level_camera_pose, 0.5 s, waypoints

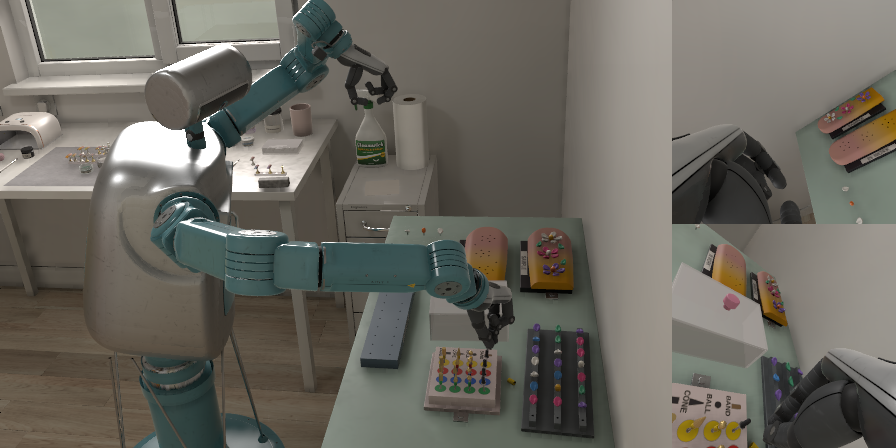R 191 790 1089, 8 100 -1, 75 -5 66, 0, tips 15 39 125, 17 51 125, 6 44 72. L 29 544 1617, 0 100 0, -100 0 -9, 7, tips 18 -31 106, 18 -63 108, 7 -43 74. Base. Camera 879, -4 45 89, 100 9 0
R548698522508600499575495566000t500500500i500500500m500500500 L507636654500600500400500491007t500500500i500500500m500500500 B500500500

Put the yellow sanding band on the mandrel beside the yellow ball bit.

R554699520527596498528494596000t500504499i500498499m500500499 Li501500500
